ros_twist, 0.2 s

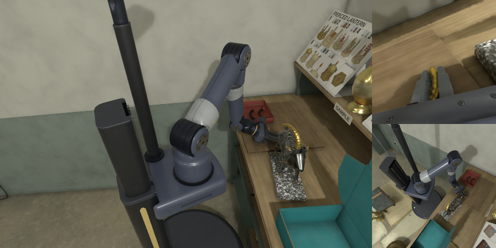R 533 58 27, 77 -49 -41, -54 -84 0, 15. Base. Camera -132 -596 792, 24 77 -59, 93 -37 -10

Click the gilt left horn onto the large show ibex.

twist: {linear: {x: 0.007, y: 0.001, z: 0.121}, angular: {x: -0.01, y: -0.06, z: -0.02}}
gripper: {position: 0.000}
cmd_vel: {linear: {x: 0.000, y: 0.000}, angular: {z: 0.00}}
